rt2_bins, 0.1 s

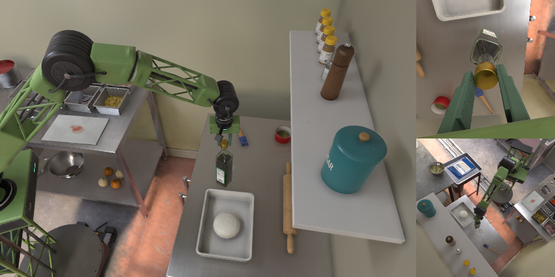R 990 -136 278, 1 0 -100, -95 32 -1, 31. Camera 743 -812 1141, 17 63 -75, 95 -30 -4

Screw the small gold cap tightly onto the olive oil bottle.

0 127 128 128 127 129 104 255
